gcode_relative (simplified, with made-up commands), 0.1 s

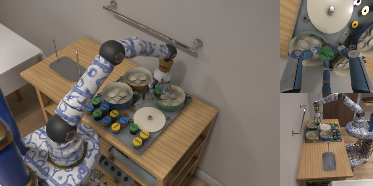R 615 -71 123, -1 8 -100, 1 100 8, 37, tips 0 -26 146, 23 13 146, -23 14 146. Base. Camera -269 -582 1121, 57 41 -71, 62 -78 5

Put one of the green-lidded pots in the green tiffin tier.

G91 G1 X16.1 Y-0.4 Z-14.0 A0.0 B0.0 C0.0 S22.8
